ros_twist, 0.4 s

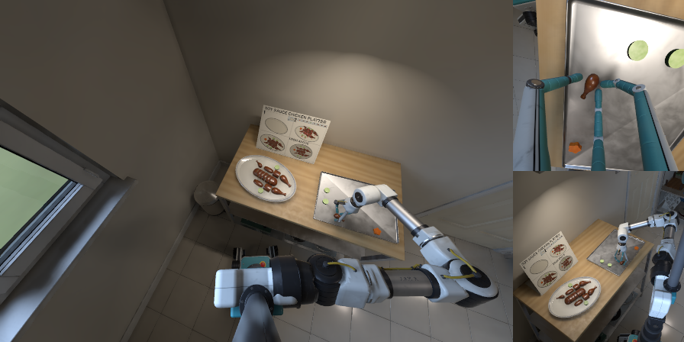R 323 -496 19, 0 0 -100, 77 -63 0, 29, tips 0 -42 199, 10 5 200, -9 5 199. Base. Camera 60 -14 1036, 49 -1 -87, -4 -100 -1

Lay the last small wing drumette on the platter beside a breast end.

twist: {linear: {x: 0.000, y: 0.000, z: 0.000}, angular: {x: 0.00, y: 0.00, z: 0.00}}
gripper: {position: 0.026}
thumb: {thumb_x: 0.000, thumb_y: 0.017, thumb_z: 0.001}
index: {index_x: 0.000, index_y: 0.000, index_z: 0.000}
middle: {middle_x: 0.000, middle_y: 0.000, middle_z: 0.000}
cmd_vel: {linear: {x: 0.000, y: 0.000}, angular: {z: 0.000}}
